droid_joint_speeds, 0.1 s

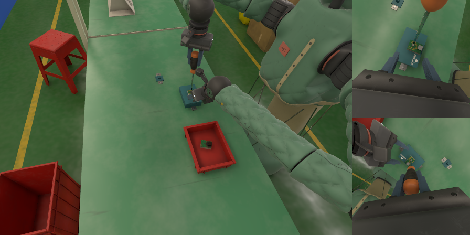R joints 107 37 -88 119 -73 93 -149, 612 -50 216, 0 1 -100, 78 -63 0, 29. L joints 96 47 -99 127 95 -44 -8, 607 1 71, 5 -64 -77, -100 -8 0, 62. Torso joints 452. Camera 918 559 718, -22 -57 -79, -94 33 2

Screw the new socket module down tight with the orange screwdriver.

[-0.04, 0.00, -0.02, 0.02, -0.05, -0.03, 0.01, 1.00, 0.00, 0.00, 0.00, 0.00, 0.00, 0.00, 0.00, 0.43, -0.001]
